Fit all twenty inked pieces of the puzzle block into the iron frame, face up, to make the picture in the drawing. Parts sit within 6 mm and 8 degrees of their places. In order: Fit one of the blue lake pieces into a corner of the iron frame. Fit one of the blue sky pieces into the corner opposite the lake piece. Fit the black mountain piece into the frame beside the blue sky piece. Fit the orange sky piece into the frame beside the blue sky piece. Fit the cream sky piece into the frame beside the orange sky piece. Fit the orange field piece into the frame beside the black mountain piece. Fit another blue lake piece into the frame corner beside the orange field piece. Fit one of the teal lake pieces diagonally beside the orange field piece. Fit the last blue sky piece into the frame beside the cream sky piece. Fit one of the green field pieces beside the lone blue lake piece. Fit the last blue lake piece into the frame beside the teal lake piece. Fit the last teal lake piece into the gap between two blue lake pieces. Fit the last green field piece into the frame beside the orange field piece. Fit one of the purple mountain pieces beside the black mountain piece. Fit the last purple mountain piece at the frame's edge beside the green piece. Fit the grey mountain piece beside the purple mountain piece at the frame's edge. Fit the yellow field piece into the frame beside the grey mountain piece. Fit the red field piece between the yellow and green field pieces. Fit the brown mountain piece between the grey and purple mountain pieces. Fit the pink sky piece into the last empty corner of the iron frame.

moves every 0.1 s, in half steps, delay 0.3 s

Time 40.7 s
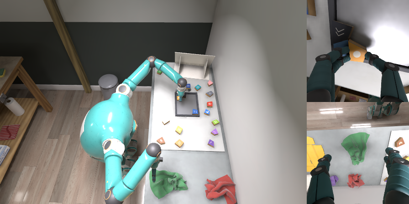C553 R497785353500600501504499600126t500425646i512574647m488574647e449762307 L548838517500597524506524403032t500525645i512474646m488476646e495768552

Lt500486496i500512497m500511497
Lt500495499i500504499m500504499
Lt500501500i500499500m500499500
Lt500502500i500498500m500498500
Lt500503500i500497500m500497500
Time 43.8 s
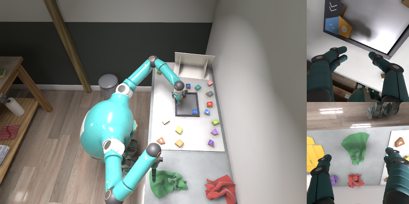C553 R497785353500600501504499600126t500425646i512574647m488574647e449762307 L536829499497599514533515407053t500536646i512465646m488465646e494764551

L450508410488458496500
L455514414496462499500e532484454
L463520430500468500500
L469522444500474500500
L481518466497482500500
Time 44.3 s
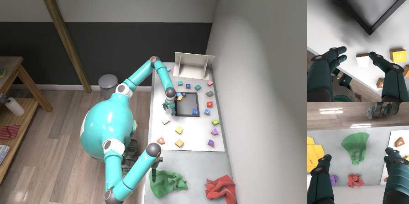C553 R496785353500600501504499600126t500425646i512574647m488574647e449762307 L522830474499600501567501426054t500536646i512465646m488465646e499761544

L490512480497488500500
L496506492
hold
L500500500500500500500
hold
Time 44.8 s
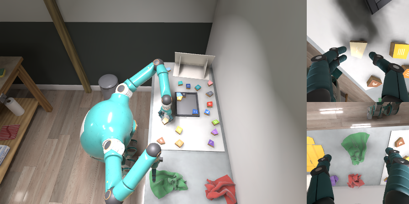C553 R497785353500600501504499600126t500425646i512574647m488574647e449762307 L516834465499600501578501437054t500536646i512465646m488465646e503761537

hold
L500512500
L500526500
L500530500
L497528500t500496500i500504500m500504500
L500520500t500488500i500512500m500512500
L500514500t500495499i500503500m500504500
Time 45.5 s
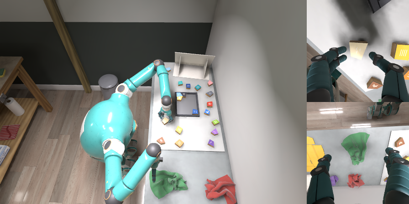C553 R497785353500600501504499600126t500425646i512574647m488574647e449762307 L516839465499600501578501437054t500536646i512465646m488465646e505763537

Lt500498500i500502500m500502500
Lt500499500i500499500m500505500
L500500500t500491499i500507499m500507499
Lt500484495i500513497m500512497
Lt500480493i500516496m500514496
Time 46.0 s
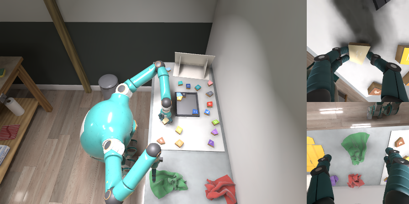C553 R496785353500600501504499600126t500425646i512574647m488574647e449762307 L516842465499600501578501437042t500530645i512470647m488471647e505764536

hold
Lt500481494i500517496m500515496
Lt500482494
hold
hold
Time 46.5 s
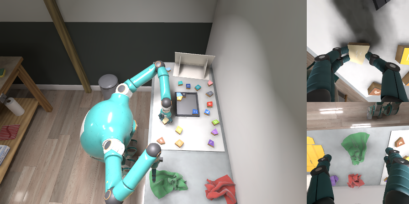C553 R496785353500600501504499600126t500425646i512574647m488574647e449762307 L516842465499600501578501437035t500526645i512473647m488475646e505764536

L500484500
L502468501500504500500
L507456510500518500500e483478512
L514452521500536500500
L525454534500556500500
L532462547501574498500
L538476556500580497500
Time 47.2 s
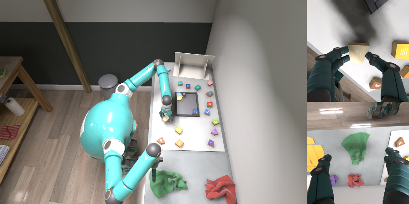C553 R496785353500600501504499600126t500425646i512574647m488574647e449762307 L518833467499600500568501427035t500526645i512473647m488475646e502761539

L541486558498582499500e474512538
L542494557500582500500e479512532
L540498557503582500500e482514527
L540500557501582498500e483512522
L540500557500584500500
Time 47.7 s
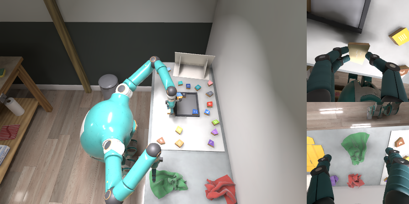C553 R496785353500600501504499600126t500425646i512574647m488574647e449762307 L528827481500600499502499400035t500526645i512473647m488475646e496764549

L538502556501582498500
L538506556501582498500
L537512558503582500500
L535516554503578500500
L528520543500568500500
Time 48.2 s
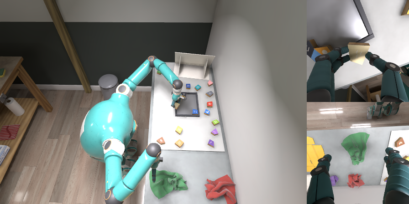C553 R496785353500600501504499600126t500425646i512574647m488574647e449762307 L539828497500600499432499427035t500526645i512473647m488475646e492768555

L521520536500556500500e495506506
L515516524501540498500
L508510513501524498500
L504506505
hold
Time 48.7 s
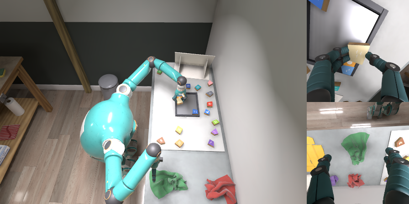C553 R496785353500600501504499600126t500425646i512574647m488574647e449762307 L547833508500600500402500478035t500526645i512473647m488475646e491771557

L500500500500500500500
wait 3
L500508500
L500518500500498500500
L500524500
L499522502
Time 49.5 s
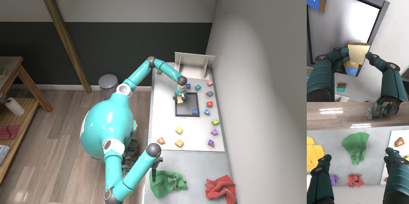C553 R496785353500600501504499600126t500425646i512574647m488574647e449762307 L547833508500600500402500480035t500526645i512473647m488475646e491772557

L498518503500502500500
L495512506
hold
L499502502t500486496i500513496m500511497
L500502500t500495499i500504499m500504499
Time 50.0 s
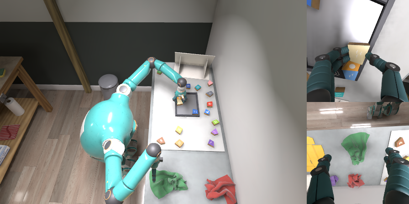C553 R497785353500600501504499600126t500425646i512574647m488574647e449762307 L547839509499600500402499480035t500526645i512473647m488475646e491774558

Lt500501500i500499500m500499500
Lt500502500i500498500m500498500
Lt500503500i500497500m500497500
Lt500503500i500496500m500496500
Lt500503500
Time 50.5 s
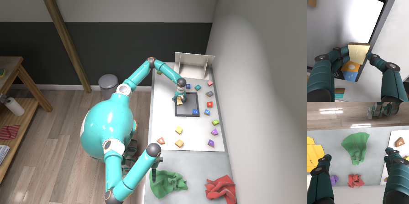C553 R497785353500600501504499600126t500425646i512574647m488574647e449762307 L547839509499600500402499480038t500528645i512471647m488474646e491774558

Lt500503500i500499500m500497500
Lm500498500
Lt500502500
Lm500499500
hold
hold
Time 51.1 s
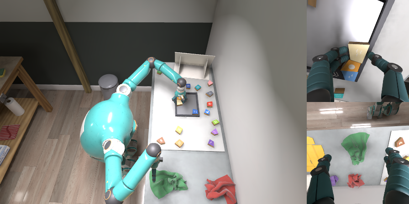C553 R496785353500600501504499600126t500425646i512574647m488574647e449762307 L547839509499600500402499480047t500533645i512468647m488469646e491774558

L500478500
L499458494
L498458469500496500500
L497468438500490500500t500505500i500496500m500495500
L497476410500484500500e541484456
L497482390500480500500i500496500e550480440
L495490384502478501500
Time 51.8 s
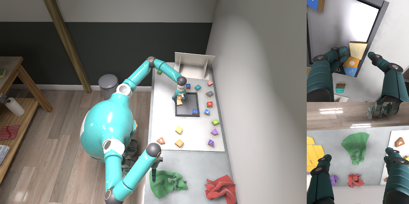C553 R496785353500600501504499600126t500425646i512574647m488574647e449762307 L546831503500600500403500477049t500534645i512468647m488468646e493771555

L495496384502476501500
L495496384500476500500
L495498384498476499500
L495500384498478499500
L495502384500478500500e534494408
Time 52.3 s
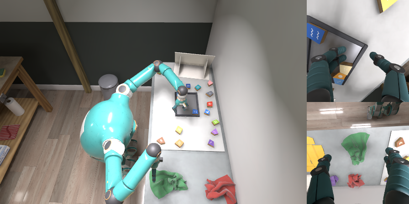C553 R497785353500600501504499600126t500425646i512574647m488574647e449762307 L544829472499600501410500457057t500538645i512464647m488464646e507768536

L495504384500476500500e529494402
L495506384498476499500e522496401
L494512388498478499500e516500399
L495516394498480499500
L496518409498482499500
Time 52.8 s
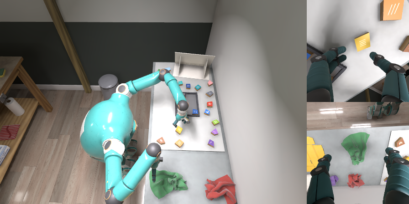C553 R497785353500600500504499600126t500425646i512574647m488574647e449762307 L543829443499600501420500440057t500538645i512464647m488464646e516767509

L497518430500486500500
L498516456500490500500
L498510473498494499500
L500506487
hold
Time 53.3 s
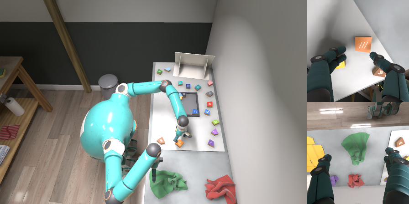C553 R496785353500600501504499600126t500425646i512574647m488574647e449762307 L541833419499600502431500428057t500538645i512464647m488464646e517770488

hold
hold
hold
L500512500
L500526500
L500530500
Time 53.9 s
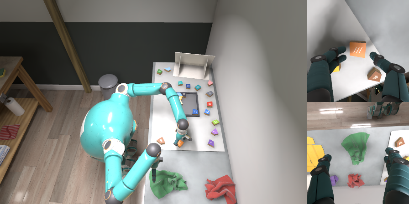C553 R496785353500600501504499600126t500425646i512574647m488574647e449762307 L541835417500600501432500426057t500538645i512464647m488464646e517771487

L500526500t500496500i500504500m500504500
L500520500t500489500i500511500m500511500
L500514500t500495500i500504500m500504500
L500506500i500502500m500502500
Lt500497500i500502500m500502500
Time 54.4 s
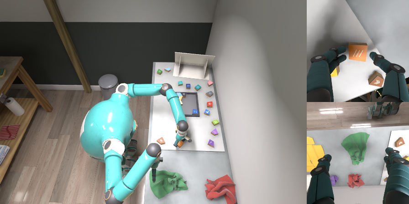C553 R497785353500600501504499600126t500425646i512574647m488574647e449762307 L541841417499600501432500426054t500536645i512465647m488465646e517774487

Lt500489498i500509498m500509498
Lt500482495i500515496m500514497
L500500500t500480494i500516496m500516496
Lt500480494i500516496
hold
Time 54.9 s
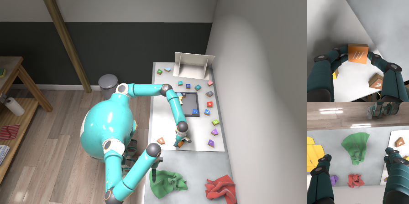C553 R496785353500600501504499600126t500425646i512574647m488574647e449762307 L541842417499600501432500426042t500530645i512471646m488471646e518775487

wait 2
L500484500
L502468504
L507454528500494500500
L512448557500490503500
L521452588500484503500
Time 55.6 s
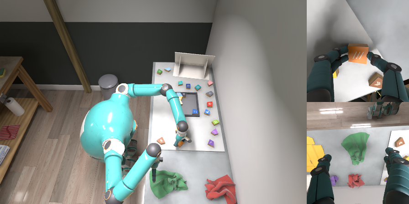C553 R496785353500600501504499600126t500425646i512574647m488574647e449762307 L541838418500600501433500426041t500529645i512471646m488471646e517773487

L527464610500480500500
L530478620500478500500e484480601
L529488622502478501500
L529494622502478501500
L529498624502476501500
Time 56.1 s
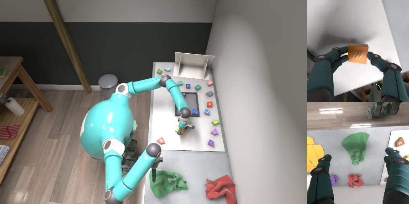C553 R497785353500600501504499600126t500425646i512574647m488574647e449762307 L547828441499600500445500417041t500529645i512471646m488471646e516767509

L531500626502476501500
L530500623500478500500
L532500624500478500500e465498566
L529502624502478501500
L529504622502478501500
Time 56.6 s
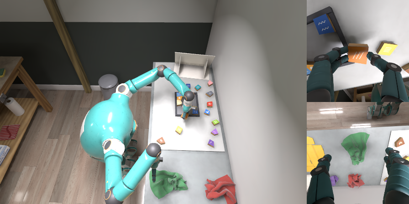C553 R497785353500600501504499600126t500425646i512574647m488574647e449762307 L556827475498600500464500407041t500529645i512471646m488471646e509768532

L529506622501478498500
L529510622501478498500
L528516619500478500500
L524518601500482500500
L520518580503486500500
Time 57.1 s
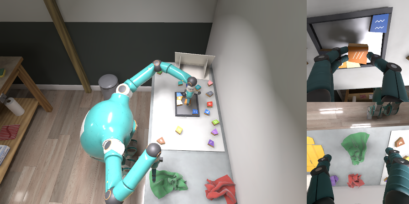C553 R496785353500600501504499600126t500425646i512574647m488574647e449762307 L565829508498600500484500401041t500529645i512471646m488471646e501770546

L514516555503490500500
L508512533501492498500
L504506515
hold
hold
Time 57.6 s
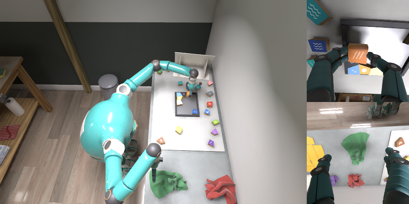C553 R497785353500600501504499600126t500425646i512574647m488574647e449762307 L570833528498600500497500400041t500529645i512471646m488471646e499773549

hold
hold
hold
L501508498
L501518498e502498497
L500522500
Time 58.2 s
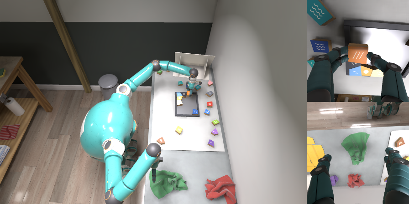C553 R496785353500600501504499600126t500425646i512574647m488574647e449762307 L570833528499600500498500400041t500529645i512471646m488471646e499774550

L500520500
L496520502500502500500
L495514504
L496506505
L499504502t500485496i500512498m500512498
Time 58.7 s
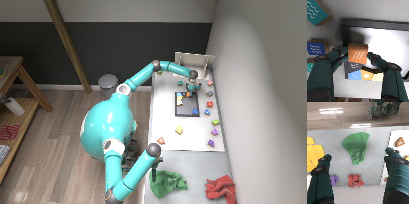C553 R497785353500600501504499600126t500425646i512574647m488574647e449762307 L570839528498600500497500400041t500529645i512471646m488471646e499774550

Lt500495499i500504499m500504499
Lt500501500i500499500m500499500
Lt500502500i500498500m500498500
Lt500503500i500497500m500497500
Lt500503500i500497500m500497500
hold
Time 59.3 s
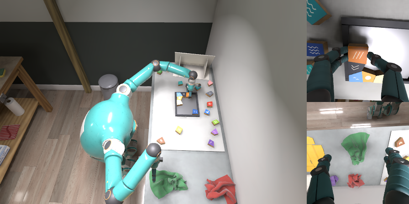C553 R497785353500600501504499600126t500425646i512574647m488574647e449762307 L569840529499600500497500400045t500531645i512469647m488469646e499775550

Lt500502500i500498500
Lm500499500
Lt500501500m500499500
Li500499500
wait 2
L500478500
L499458504
L501448526500502500500
